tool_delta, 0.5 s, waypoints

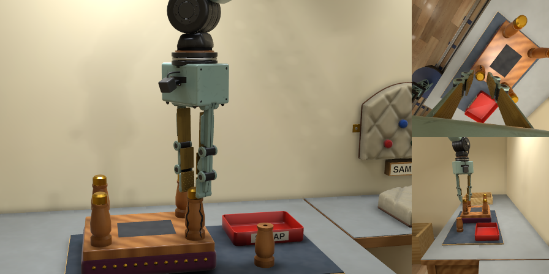R -21 280 1035, 0 100 0, -63 0 78, 43. Base. Camera 1268, 0 18 98, 100 -1 0

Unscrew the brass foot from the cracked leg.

R500500499500500423457
